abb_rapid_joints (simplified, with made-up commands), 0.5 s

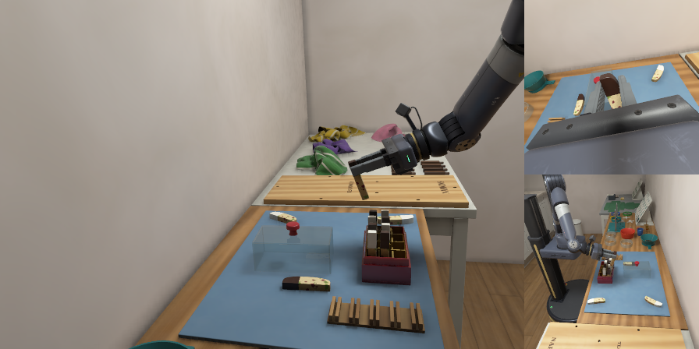R joints 55 40 99 95 61 39, 500 -292 211, 93 19 -32, 23 -97 7, 26. Torso joints 505. Base. Camera 360 604 463, 37 -89 -27, -93 -36 -8
MoveAbsJ [55.2,40.3,99.3,95.1,61.3,38.8], v10, fine, tool0;
g_MoveTo 25.9;
Set_torso [505.3];
Set_base [0.0,0.0,0.0];

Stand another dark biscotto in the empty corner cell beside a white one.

MoveAbsJ [67.8,46.3,111.3,105.2,83.5,20.9], v200, fine, tool0;
g_MoveTo 24.3;
Set_base [-0.1,-0.1,0.0];
